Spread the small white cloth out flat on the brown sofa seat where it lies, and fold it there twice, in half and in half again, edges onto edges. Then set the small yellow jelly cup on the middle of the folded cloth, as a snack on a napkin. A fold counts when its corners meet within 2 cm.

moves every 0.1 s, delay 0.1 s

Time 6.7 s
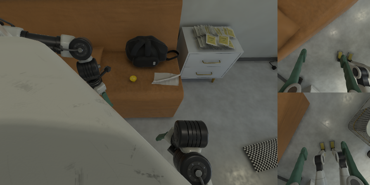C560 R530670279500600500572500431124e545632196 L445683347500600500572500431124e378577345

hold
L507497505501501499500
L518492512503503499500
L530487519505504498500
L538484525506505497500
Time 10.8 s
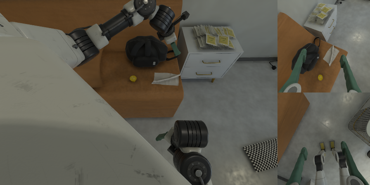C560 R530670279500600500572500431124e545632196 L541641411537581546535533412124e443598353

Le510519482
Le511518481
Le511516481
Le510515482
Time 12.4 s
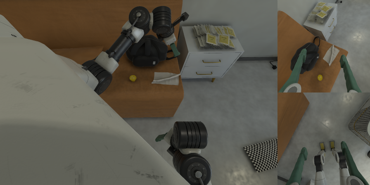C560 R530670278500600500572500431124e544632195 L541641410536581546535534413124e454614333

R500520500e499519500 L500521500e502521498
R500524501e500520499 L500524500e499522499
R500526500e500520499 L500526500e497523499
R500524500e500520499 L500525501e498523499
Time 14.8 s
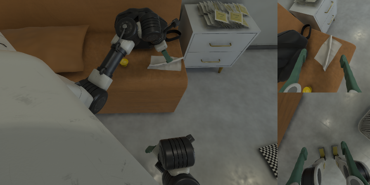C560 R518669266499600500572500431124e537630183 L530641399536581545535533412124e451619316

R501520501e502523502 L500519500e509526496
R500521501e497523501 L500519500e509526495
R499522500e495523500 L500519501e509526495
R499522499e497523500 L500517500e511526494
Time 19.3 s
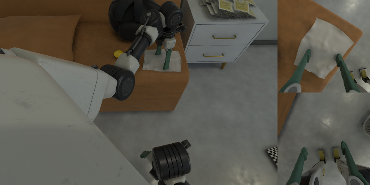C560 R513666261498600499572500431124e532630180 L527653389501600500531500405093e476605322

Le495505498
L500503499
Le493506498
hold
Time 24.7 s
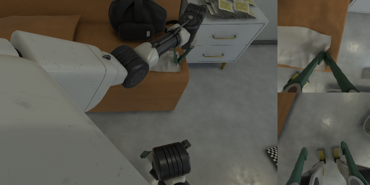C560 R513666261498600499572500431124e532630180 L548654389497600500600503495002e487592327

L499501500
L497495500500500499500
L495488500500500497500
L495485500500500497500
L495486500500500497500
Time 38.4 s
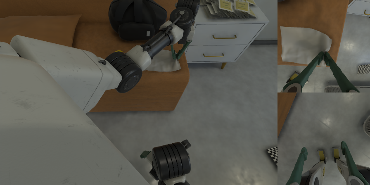C560 R513666261498600499572500431124e532630180 L543645389507600500600493495002e482597326

L466480502499500485500
L461487502499499487500
L459496502499499489500
L460506502499500493500
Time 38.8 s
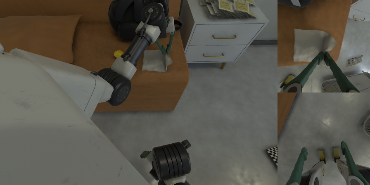C560 R513666261498600499572500431124e532630180 L528637390529596500596471496002e473608319

L462514502499500497500
L468519502e491511489
L475520501500500502500
L481520501
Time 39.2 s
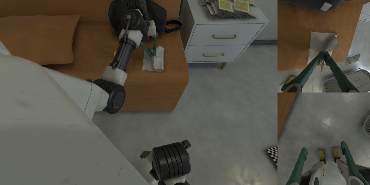C560 R513666261498600499572500431124e532630180 L513643390534594498594466496002e468614313

L484517501501500502500
L490511500500500502500
hold
hold
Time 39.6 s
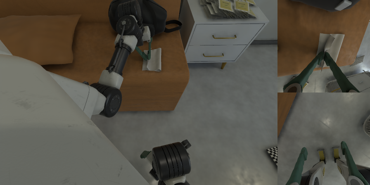C560 R513666261498600499572500431124e532630180 L507649391531595499595469496002e465616311

hold
hold
hold
hold
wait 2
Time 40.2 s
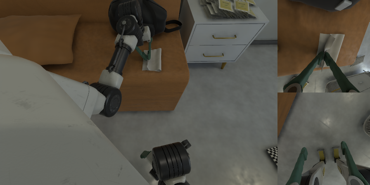C560 R513666261498600499572500431124e532630180 L507649391531595499595469496002e465616311

hold
hold
hold
hold
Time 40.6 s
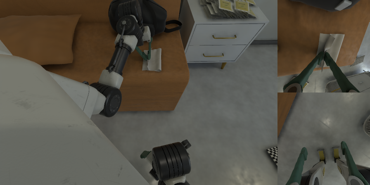C560 R513666261498600499572500431124e532630180 L508649391531595499595469496002e465616311

hold
hold
hold
hold
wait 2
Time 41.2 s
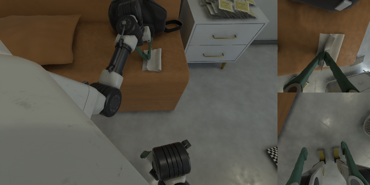C560 R513666261498600499572500431124e532630180 L508649391531595499595469496002e465616311

hold
hold
hold
hold
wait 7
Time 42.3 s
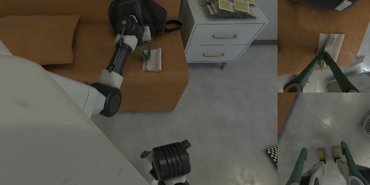C560 R513666261498600499572500431124e532630180 L507649391531595499595469496002e465616311

hold
hold
hold
hold
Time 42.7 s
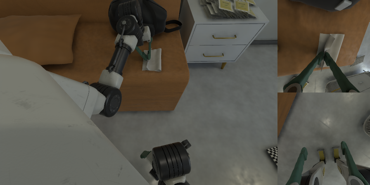C560 R513666261498600499572500431124e532630180 L508649391531595499595469496002e465616311

hold
hold
hold
hold
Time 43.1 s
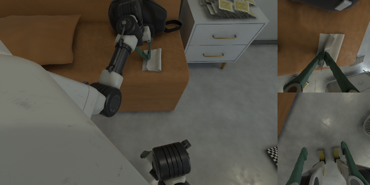C560 R513666261498600499572500431124e532630180 L508649391531595499595469496002e465616311

hold
hold
hold
hold
hold
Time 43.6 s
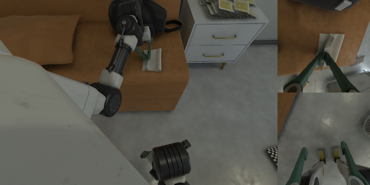C560 R513666261498600499572500431124e532630180 L508649391531595499595469496002e465616311

hold
hold
hold
hold
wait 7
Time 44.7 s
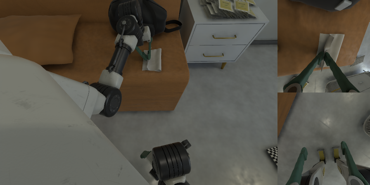C560 R513666261498600499572500431124e532630180 L507649391531595499595469496002e465616311

hold
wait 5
L500500500500500500510
L500500500500500500509
hold
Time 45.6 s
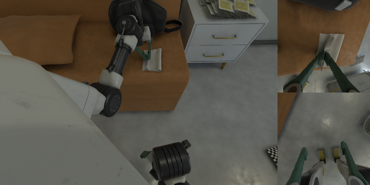C560 R513666261498600499572500431124e532630180 L508649391531595499595469496006e465616311

hold
L500500500500500500503
L495501501503500506500
L489502501507499516505
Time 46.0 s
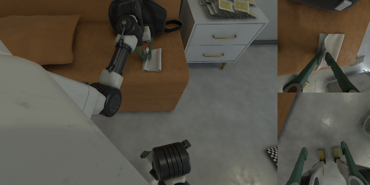C560 R513666261498600499572500431124e532630180 L507649391530595499595470496011e465616311

L485504500509499520500
L485505500509499519534
L489499500508501512500
L495488500508504505500
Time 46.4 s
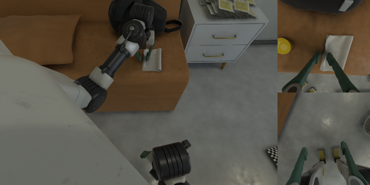C560 R513666261498600499572500431124e532630180 L501650391502599513600498495030e450618317

L502485500507514501500
L508489500504524501540
L512494500502530503540
L516496500501532504540
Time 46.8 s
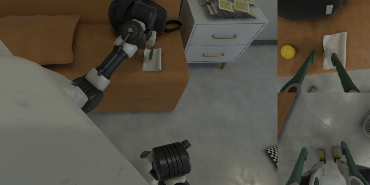C560 R513666261498600499572500431124e532630180 L503645391504598520595503470064e447619317

L516497500501532504540
L515498500502531503540
L514499500502531503500
L515500500502531503500
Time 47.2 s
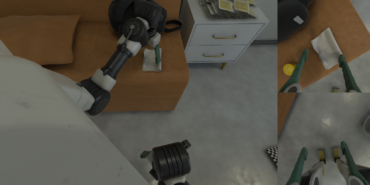C560 R513666261498600499572500431124e532630180 L509644391508598520570509429120e454618315

L516499500502531503500
L516500500502531503500
L514500499502526503500
L510500500501519502500
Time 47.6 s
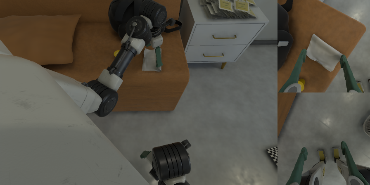C560 R513666261498600499572500431124e532630180 L516644391512598518530513406124e461617313

L506500500501511501500
hold
hold
hold
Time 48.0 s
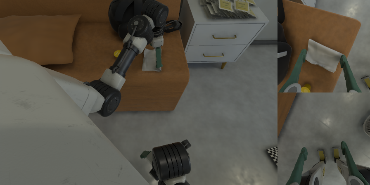C560 R513666261498600499572500431124e532630180 L518644391513598517517515403124e464616313

R500496500e499496500 L500496500e500495501
R500489500e497488499 L500487500e499486500
R500480500e496480499 L500478500e499477500
R500476500e495477499 L500475500e498473500
R500477500e495476499 L500477500e498473500
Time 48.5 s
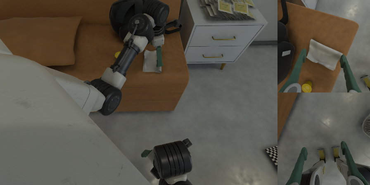C560 R514665262498600499572500431124e532630181 L520643392513598517517515403124e465615314

R500483500e495477497 L500483500e496474499
R500491500e496483497 L499492500e496482499
L499500500
hold
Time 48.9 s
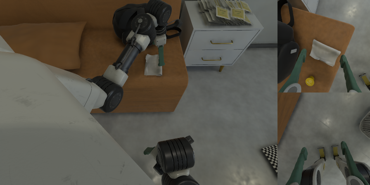C560 R517668265498600499572500431124e533631182 L522646395513598517517515403124e466615316

R500500500
L501498500500500500500
hold
L501502503499502501460
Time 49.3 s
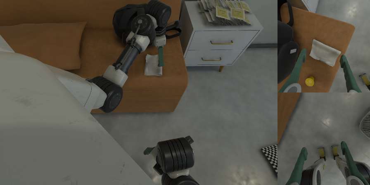C560 R517668265498600499572500431124e533631182 L522646395513598517517515403124e465615316

L501507510497504502460
L501510516496505503460
L501511518496506504460
L501511517496506504460
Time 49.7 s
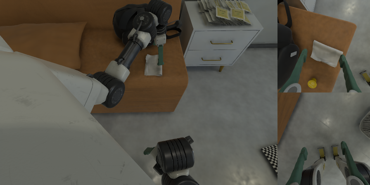C560 R517668265498600499572500431124e533631182 L522649398511599513512511401113e468612320

L502511518497506504460
L502511518497506504460
L502511518496506504465
L502511517496506503500
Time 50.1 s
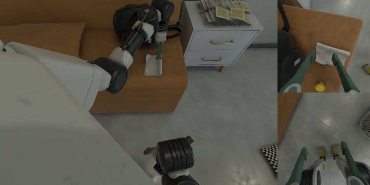C560 R517668265498600499572500431124e533631182 L523654406505600506502506400057e470604330

L502513516496506503500
L501516513496505503500
L501520508496503502500
L500520503497501500500
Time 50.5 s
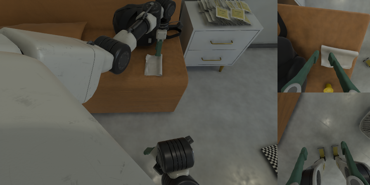C560 R517668265498600499572500431124e533631182 L524660413500600498493498400036e473591341

L500516501
L499510501500499500500
hold
L500502500
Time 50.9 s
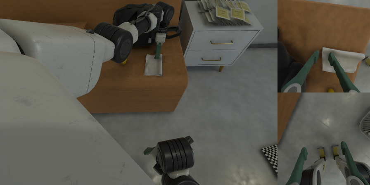C560 R517668265498600499572500431124e533631182 L524667414499600495493495400036e475584345

hold
hold
L500502497499500500492
L500502494498500500482
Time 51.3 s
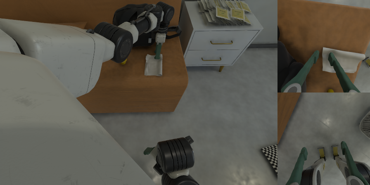C560 R517668265498600499572500431124e533631182 L524667414499600496493496400036e475584345

L499503491497500500500
L500504490496501500474
L500504491496501500500
L500503492497500501500
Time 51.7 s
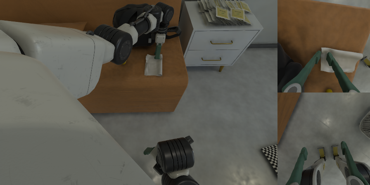C560 R517668265498600499572500431124e533631182 L523667412500600493493493401015e475585345

L499503494499500501497
hold
L500502499499500500495
hold
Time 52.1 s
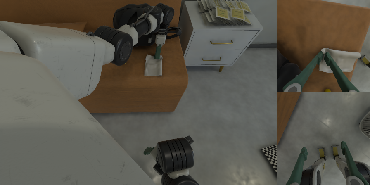C560 R517668265498600499572500431124e533631182 L523668410499600491493491401005e475586344

hold
hold
L500499499502500500500
L500492497505500499500
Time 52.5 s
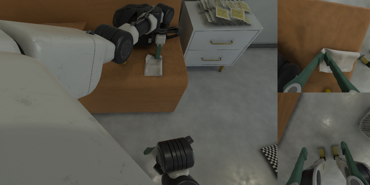C560 R517668265498600499572500431124e533631182 L523668410499599490493490401002e475585344

L500486495507500499500
L499484495507500500500
L499487496506500500500
L500493498
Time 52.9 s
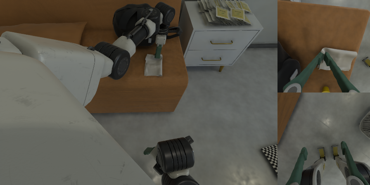C560 R517668265498600499572500431124e533631182 L523663408500600499493499400002e472597336

hold
hold
hold
hold
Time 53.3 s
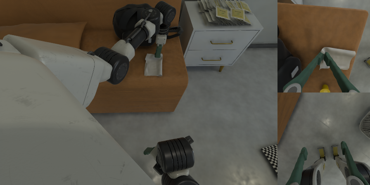C560 R517668265498600499572500431124e533631182 L523661407500600501493501400002e471599334

hold
hold
hold
hold
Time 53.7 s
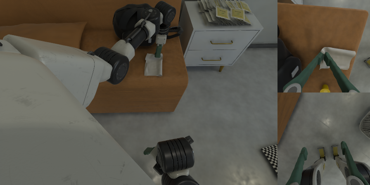C560 R517668265498600499572500431124e533631182 L523661407500600502493501400002e471599334

hold
hold
hold
hold
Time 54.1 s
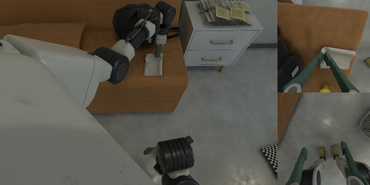C560 R517668265498600499572500431124e533631182 L523661407500600501493501400002e471599334

hold
hold
hold
hold
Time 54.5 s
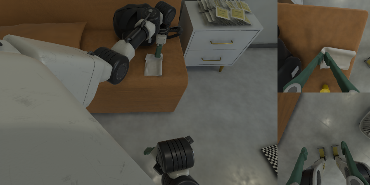C560 R517668265498600499572500431124e533631182 L523661407500600501493501400002e471599334

hold
hold
hold
hold
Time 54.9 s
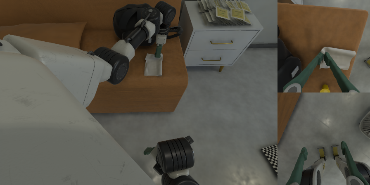C560 R517668265498600499572500431124e533631182 L523661407500600501493501400002e471599334

hold
hold
hold
hold
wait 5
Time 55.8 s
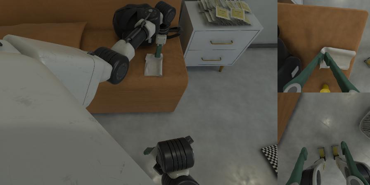C560 R517668265498600499572500431124e533631182 L523661407500600502493502400002e471599334

hold
hold
hold
hold
hold
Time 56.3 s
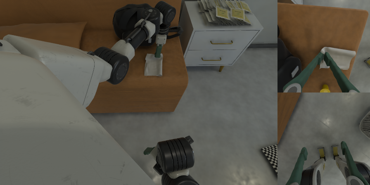C560 R517668265498600499572500431124e533631182 L523661407500600502493502400002e471599334

hold
hold
hold
hold
hold
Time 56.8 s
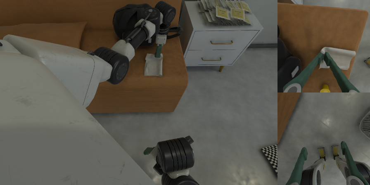C560 R517668265498600499572500431124e533631182 L523661407500600502493502400002e471599334

hold
hold
hold
hold
